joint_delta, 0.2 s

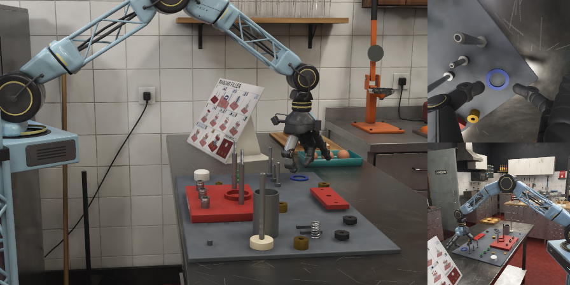R joints 29 51 0 75 0 53 -41, 769 -403 50, 1 0 -100, 98 20 1, 55, tips 0 -40 164, 30 125 157, 0 39 167, -30 125 157. Torso joints 528. Base. Camera -505 -1506 465, 63 75 -20, 77 -64 0

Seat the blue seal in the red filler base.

R501509500504500487499501t500499501i500500500m500500500r500500500 B500500500
